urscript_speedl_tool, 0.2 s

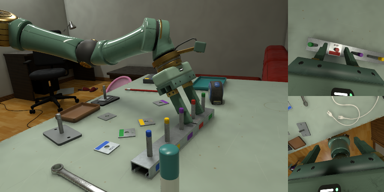R -379 32 331, 0 100 0, -62 0 -79, 110. L 105 204 474, 39 87 -29, -60 0 -80, 54. Camera 241, -2 31 95, 100 6 0

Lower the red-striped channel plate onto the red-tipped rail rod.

speedl(in_tool([0.000, 0.000, 0.000, 0.00, 0.00, 0.00]), a=5) # right
rq_move(0) # right
speedl(in_tool([0.039, 0.010, -0.093, 0.06, 0.00, -0.07]), a=5) # left
rq_move(130) # left
